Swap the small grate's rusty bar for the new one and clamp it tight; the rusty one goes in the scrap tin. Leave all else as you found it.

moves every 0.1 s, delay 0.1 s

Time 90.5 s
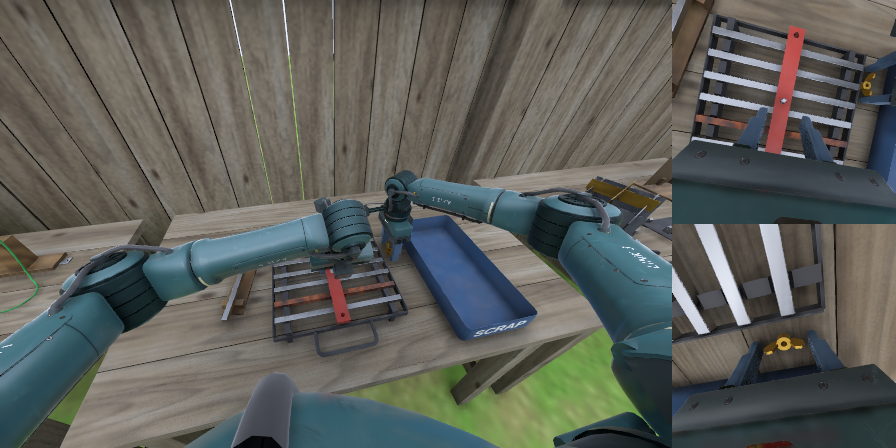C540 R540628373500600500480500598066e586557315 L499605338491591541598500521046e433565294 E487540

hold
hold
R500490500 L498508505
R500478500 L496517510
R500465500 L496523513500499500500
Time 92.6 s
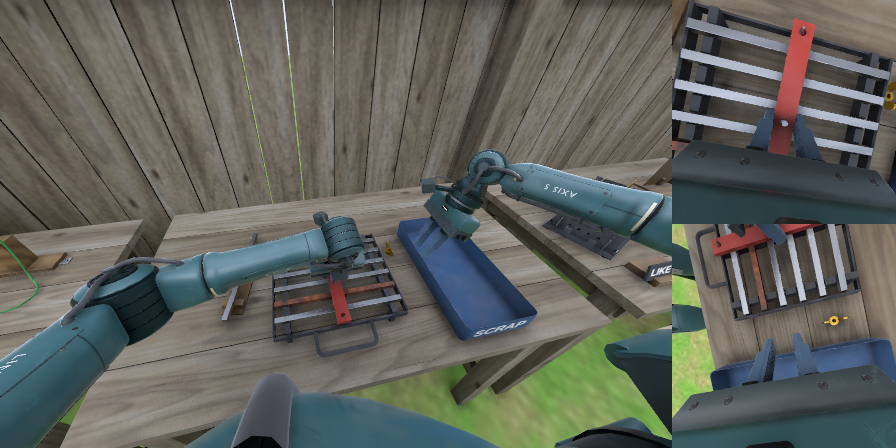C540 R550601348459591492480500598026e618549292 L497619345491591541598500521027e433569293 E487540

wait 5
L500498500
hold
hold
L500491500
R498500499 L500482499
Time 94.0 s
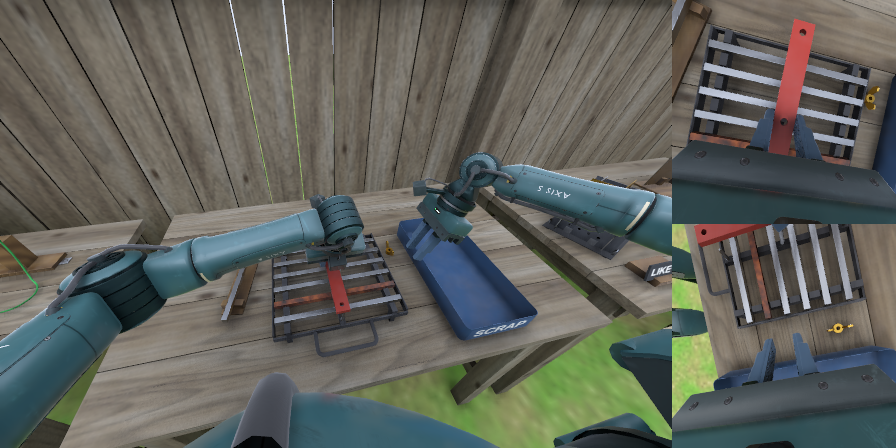C540 R541602344459591492480500598026e616549294 L494605344491591542598500521027e430564294 E487540

R444504476e483506519 L458487491
R441504475 L447495489
R446505478 L441498488
R454507482 L440498487
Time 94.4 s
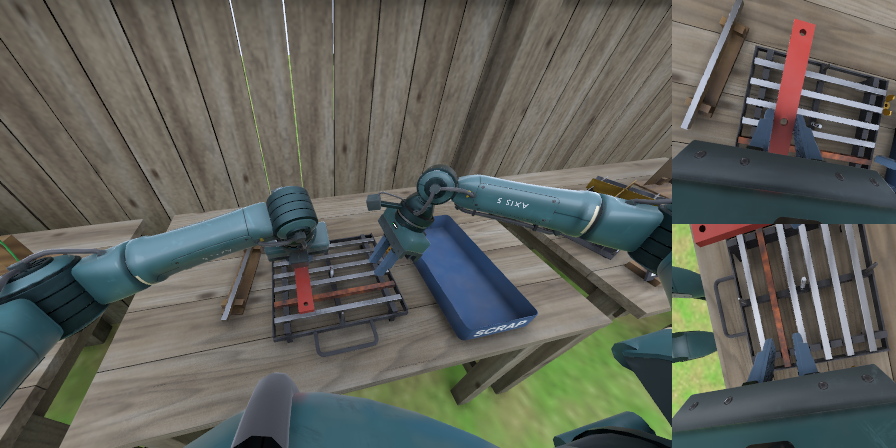C540 R517603334459591492480500598026e606552304 L473602339491591542598500521027e410563288 E487540

R465509487 L439497487
R476509492 L438498486
R488506497 L438498486
L439498487
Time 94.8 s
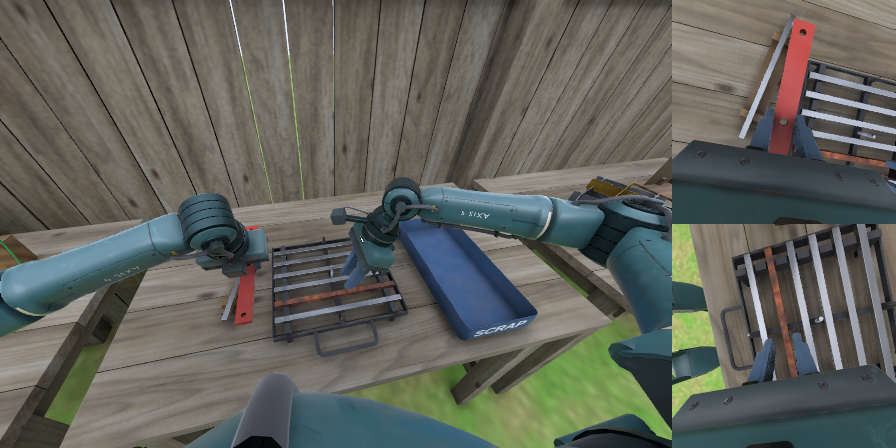C540 R506607330459591491480500598026e599555309 L446601333491591541598499521027e388561271 E487540

R500500500 L439497487
L439497487
L439497487e472484451
L439497487e477484451
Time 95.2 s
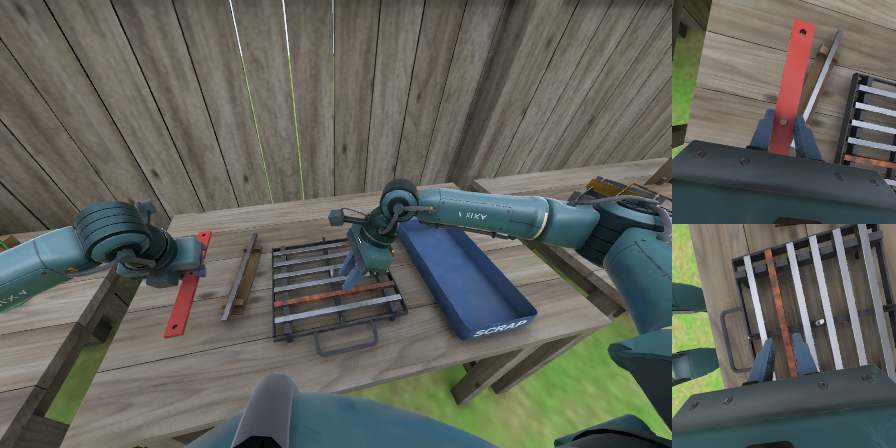C540 R505607330459591491480500598026e599555309 L419601328491591541598500521027e373556250 E487540

L439497487e482485452
L440498487e487485456
L444497488e491486461
L450497489e495487470
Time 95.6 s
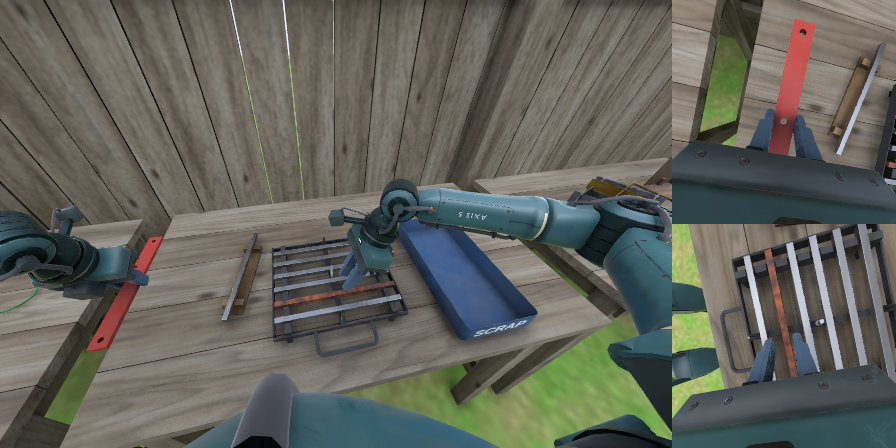C540 R506607330459591492480500598026e599555309 L393600322491591541598500521027e367550231 E487540

L462497492
L474497495
L487498497
hold
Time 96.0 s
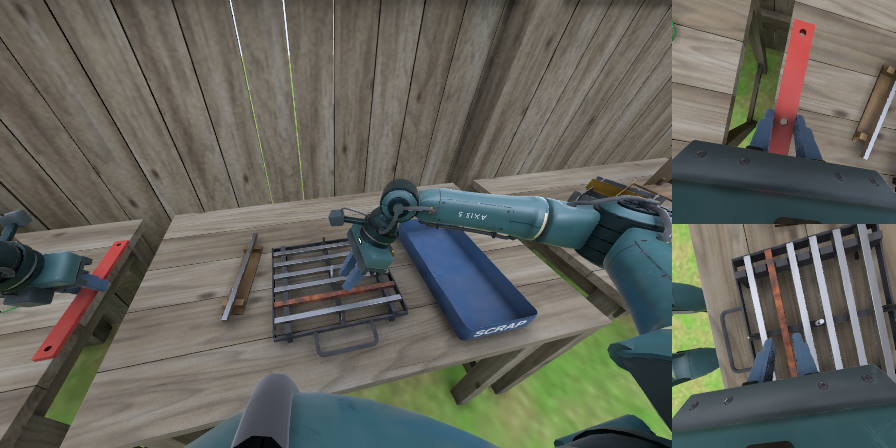C540 R506607330459591492480500598026e599555309 L380599319491591542598500522027e366547224 E487540

L500499500500500500500
hold
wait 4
L501499499
hold
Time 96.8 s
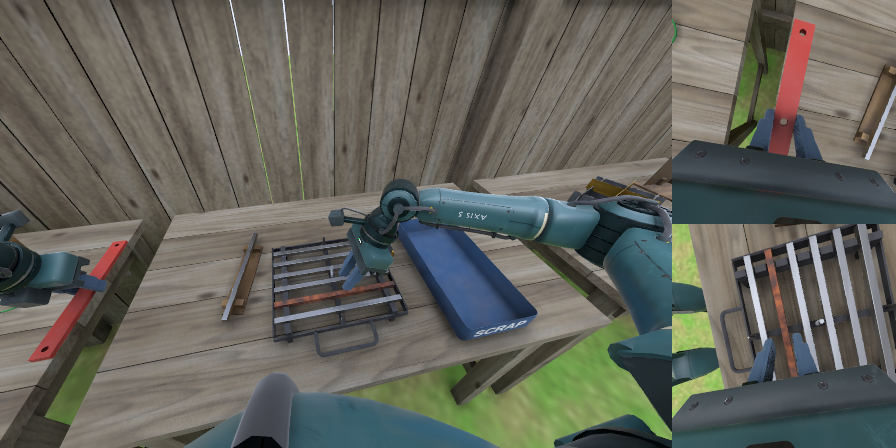C540 R506607330459591492480500598026e599555309 L380599319491591541598500522027e366547224 E487540

L500499500
hold
hold
R497507499
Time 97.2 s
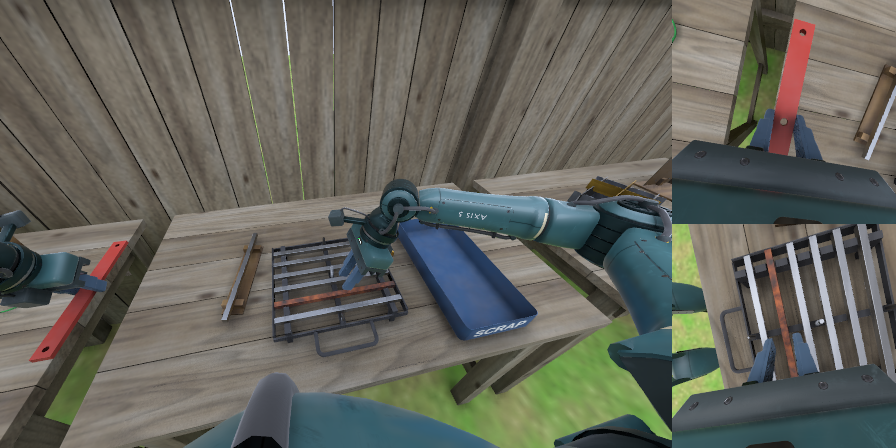C540 R506607330459591492480500598026e599555309 L380600319491591541598500522027e366547224 E487540

R494515499
R492519499
R491520499
R492517498
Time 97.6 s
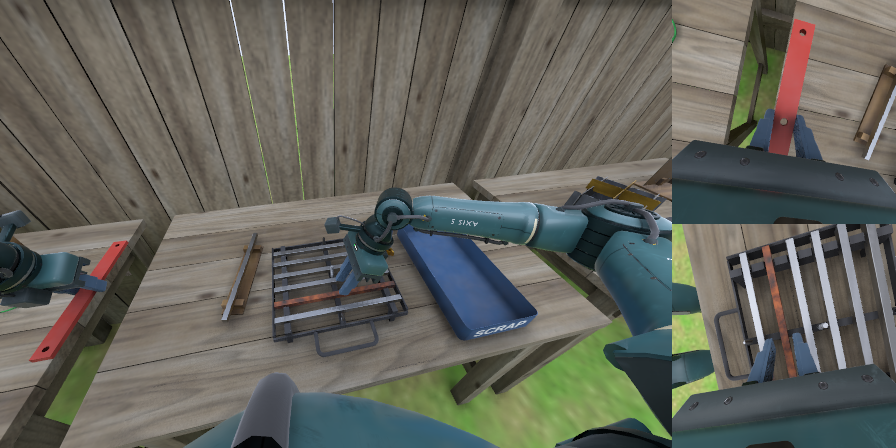C540 R503614330459591491480500598026e596559310 L380600319491591541598500522027e366547224 E487540

R494512498
R497507499
hold
hold
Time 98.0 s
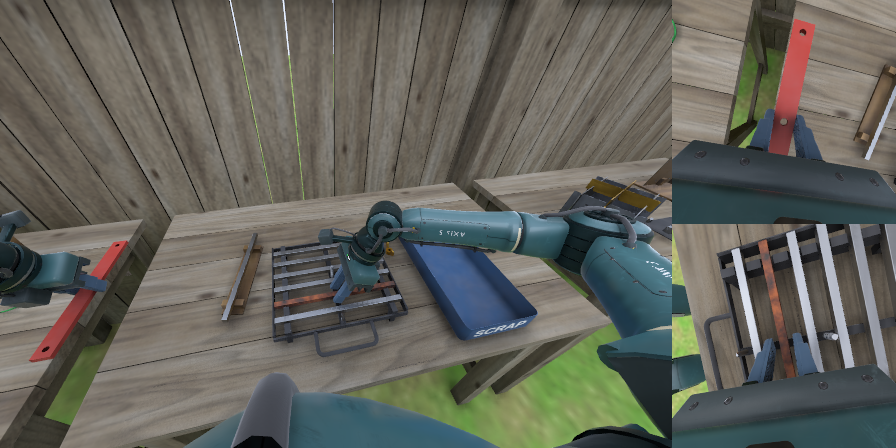C540 R500618329459591492480500598026e594561310 L380600319491591541598500522027e366547224 E487540

R500499500500500500474
hold
hold
hold
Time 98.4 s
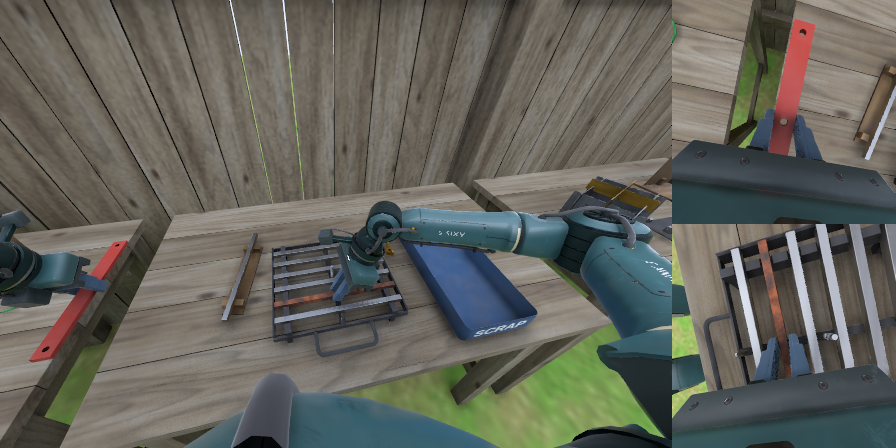C540 R500618329459591491480500598012e594560310 L380600319491591541598500522027e366547224 E487540

hold
hold
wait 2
R501491500
R501480500
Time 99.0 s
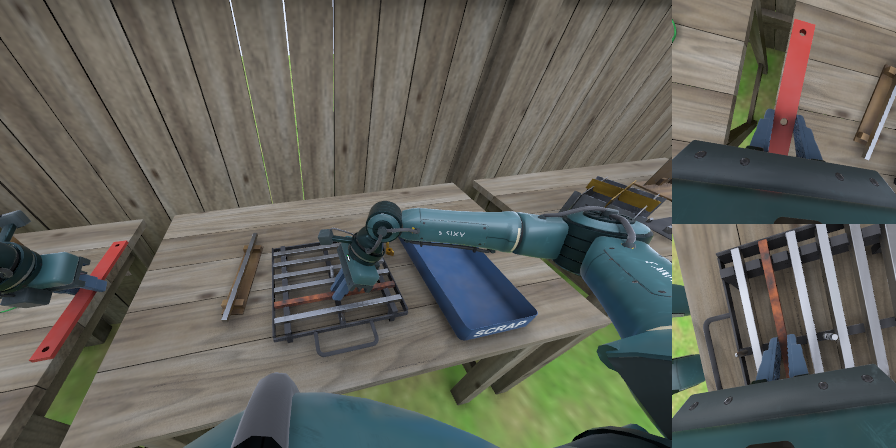C540 R501617329459591491480501598011e594560310 L380600319491591541598500522027e366547224 E487540

R503471501
R507467502500501500500
R516471506500505499500e513483496
R526480509499511497500e519484491
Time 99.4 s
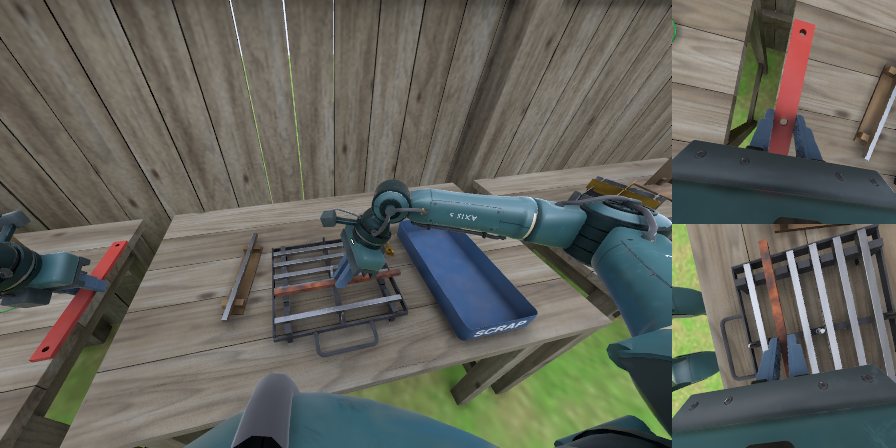C540 R504604331459591493484500599011e598554310 L380599319491591541598500522027e366547224 E487540

R537490512499518495500e524488485
R545496516499525494500e528489480
R552499518499531494500
R555500520500535495500
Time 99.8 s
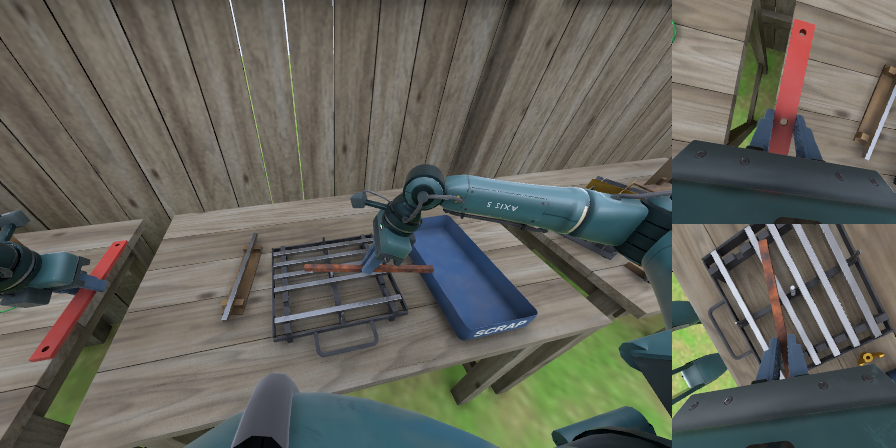C540 R523602337466594505520502598011e609549301 L380599319491591541598500522027e366547224 E487540

R555500519501537496500
R554499519501537497500
R553499519503537499500
R554499520504537501500
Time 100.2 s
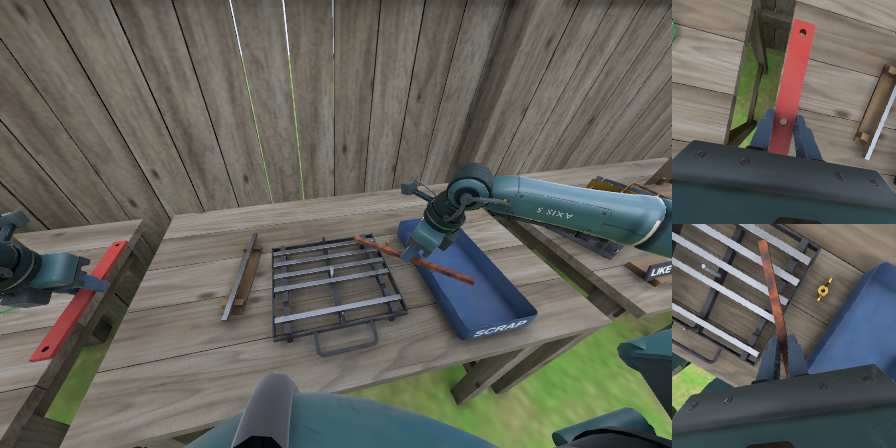C540 R547602346478595523570499571011e620546289 L380599319491591541598500522027e366547224 E487540

R557499520505536502500
R558501520506534503500
R551504517505528504500
R540506513504520503500
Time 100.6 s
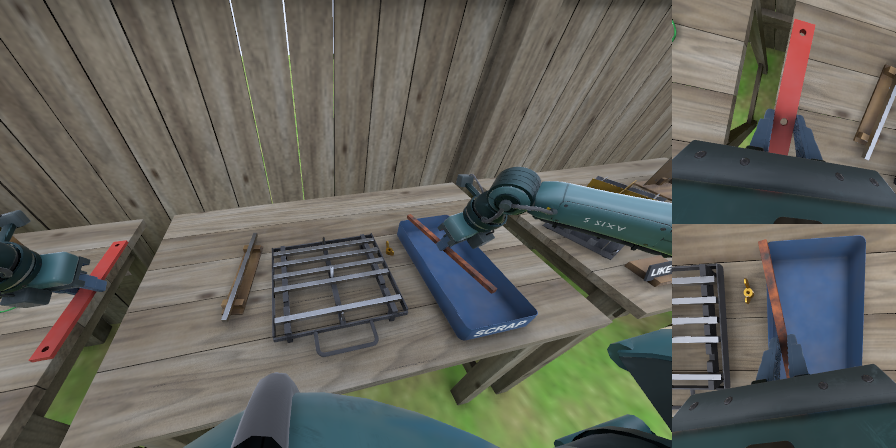C540 R571603354489592538596499529011e627544277 L380599319491591541598500522027e366547224 E487540

R524510508503510502500
R510514503501503500500
R503509500
hold
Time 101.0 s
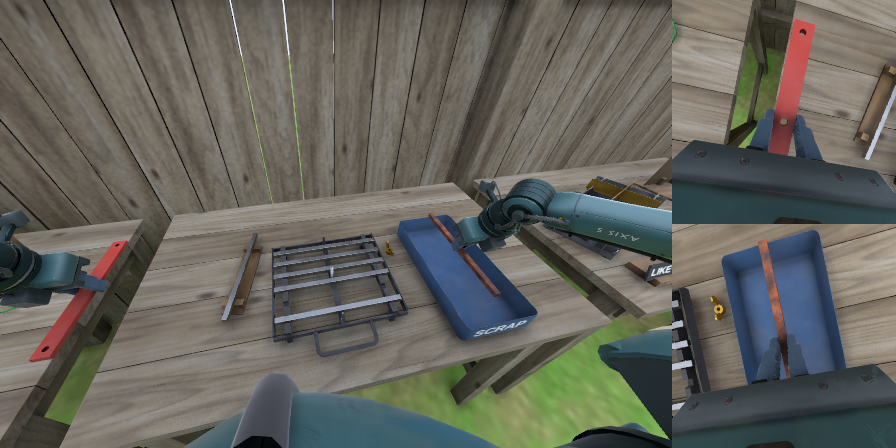C540 R578608356492591541598500520011e627544275 L380599319491591541598500522027e366547224 E487540

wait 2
R500499500
R500503500
R500511499
R500521499
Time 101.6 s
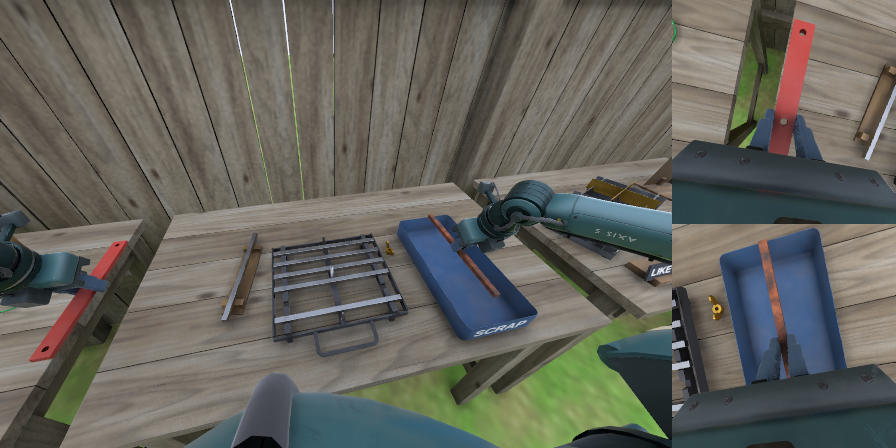C540 R578609356492591541598500520011e627545275 L380599319491591541598500522027e366547224 E487540

R500529500
R499530500
R500525499
R500518499
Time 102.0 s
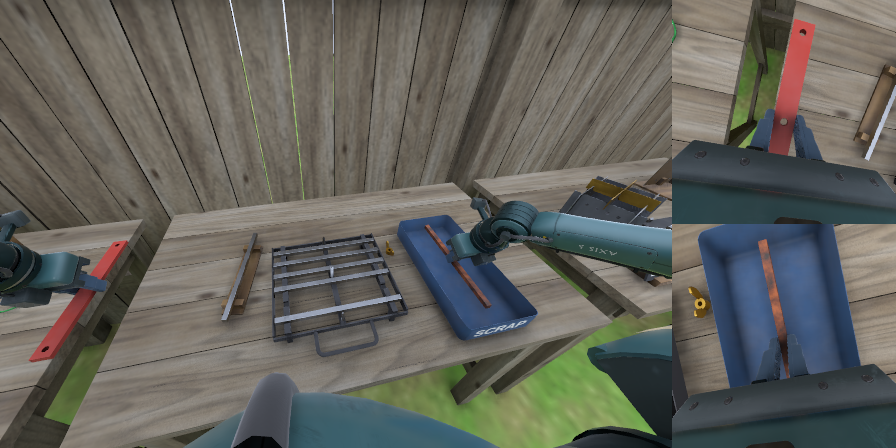C540 R578622356492591541598500520011e626548278 L380599319491591541598500522027e366547224 E487540

R500512499
R500507499500500501520
R500503500
R500500500500500500500
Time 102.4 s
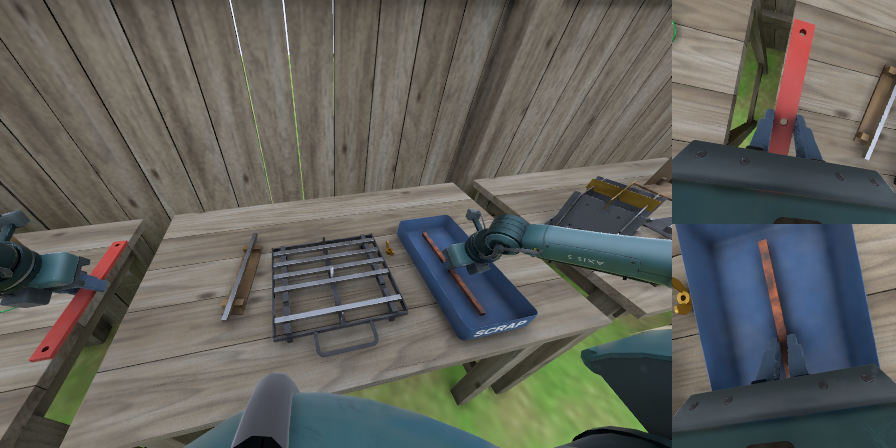C540 R578627356491591541598500520017e625549278 L380599319491591541598500522027e366547224 E487540

hold
hold
hold
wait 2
R501490499
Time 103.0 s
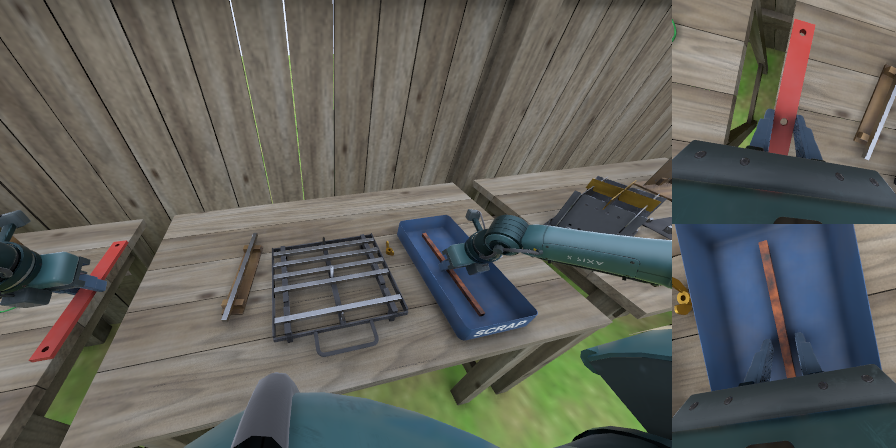C540 R578627356492591541598500520031e625549279 L380599319491591541598500522027e366547224 E487540

R501479499
R500467500
R497459500
R491459499
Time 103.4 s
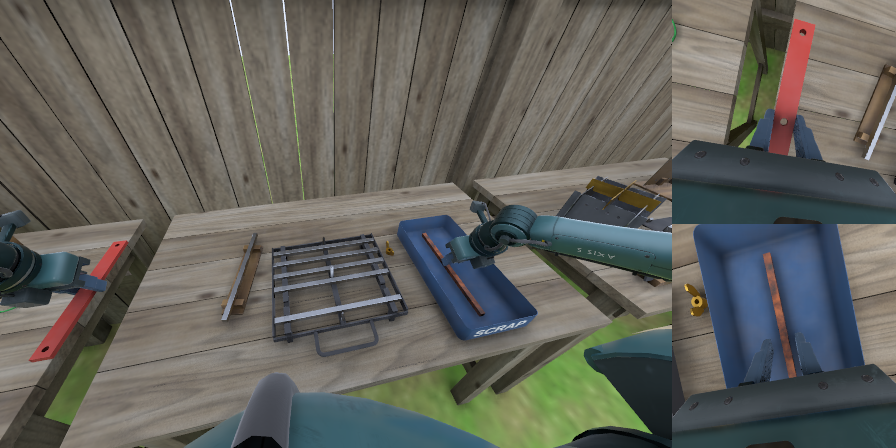C540 R578616356492591541598500520031e627546276 L380599319491591541598500522027e366547224 E487540

R483465499
R473474498500501501500e495497513
R462483497499501502500e491499520
R452491496499501503500
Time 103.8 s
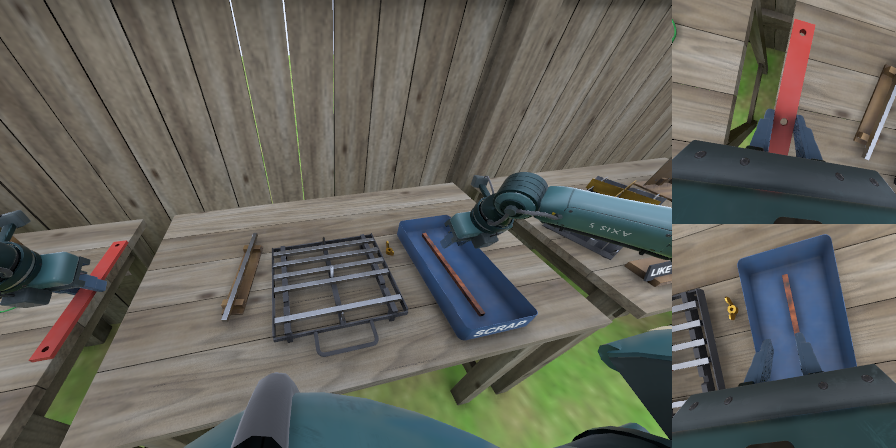C540 R568602356491591541598501519031e625545281 L380599319491591541598500522027e366547224 E487540

R444498495498502503500
R439501494498503504500
R438501494498503505494
R438500494498502505500e466508537
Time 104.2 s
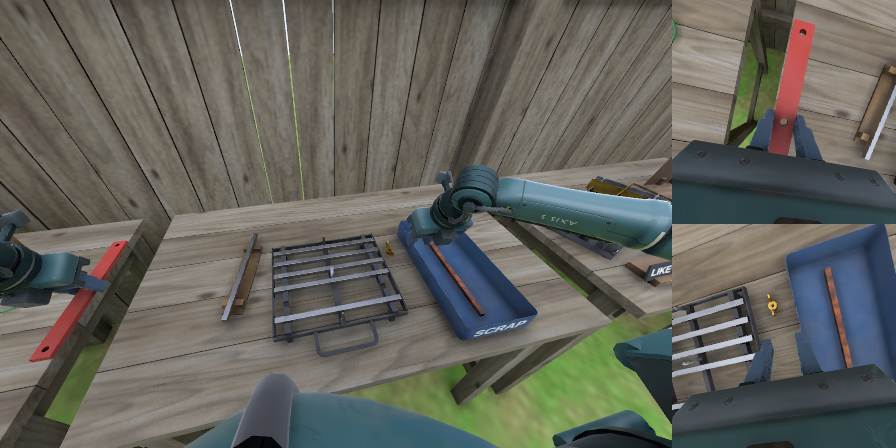C540 R543601353487591539599507516031e614549297 L380599319491591541598500522027e366547224 E487540

R437499494498502505500e460506537
R437499494498503505500e458507534
R437500494498503505500
R437500494498502505500
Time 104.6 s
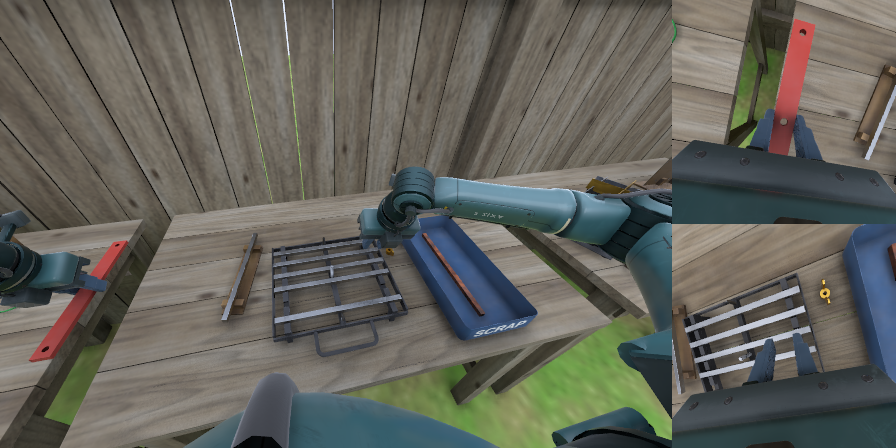C540 R516601351482591536598515511025e595552312 L380599319491591541598500522027e366547224 E487540

R437500494498502505500
R438500494498503505500
R438500494498503505500e447503515
R437499494498502505500
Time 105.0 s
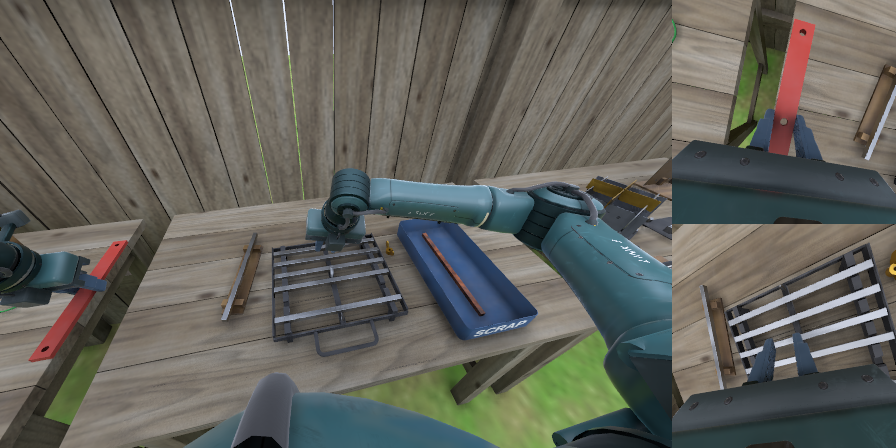C540 R488601348477591534597522507025e572555320 L380599319491591541598500522027e366547224 E487540

R437499494498502505500
R438500494498502505500
R440501494498502504500
R448506497498501503500
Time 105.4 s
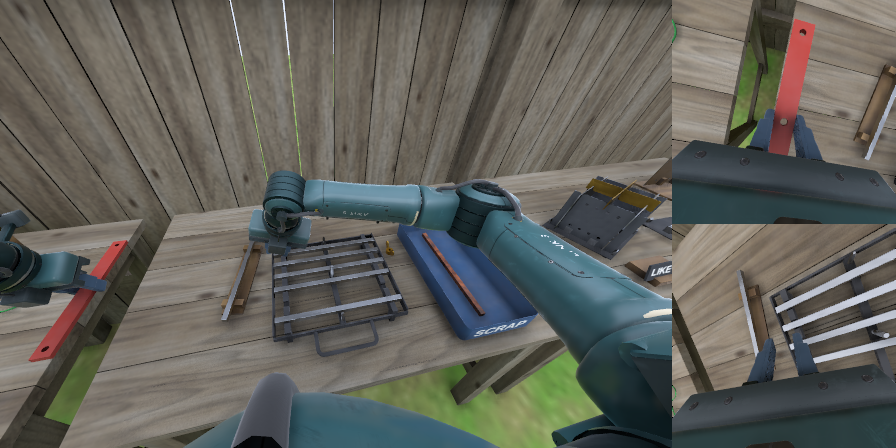C540 R460601346472591531596528503025e547557321 L380599319491591541598500522027e366547224 E487540

R459512500499501502500
R475518504
R489518505
R497512504
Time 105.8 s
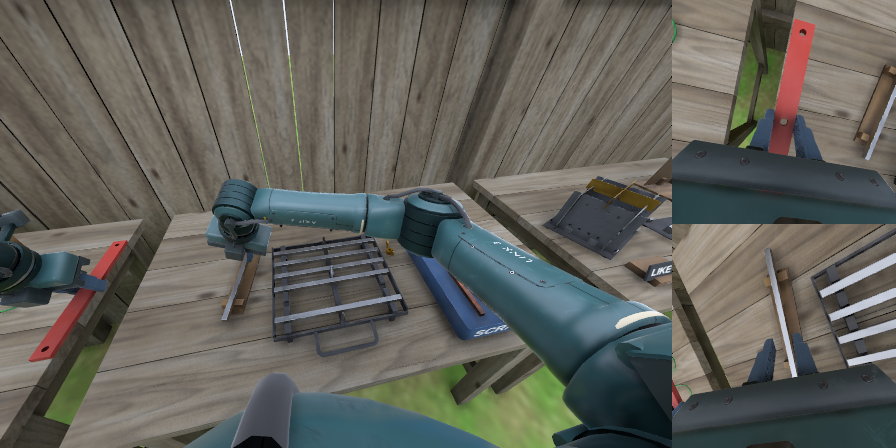C540 R445607346471591530595530501025e535560318 L380599319491591541598500522027e366547224 E487540

hold
hold
R501500500
hold
hold
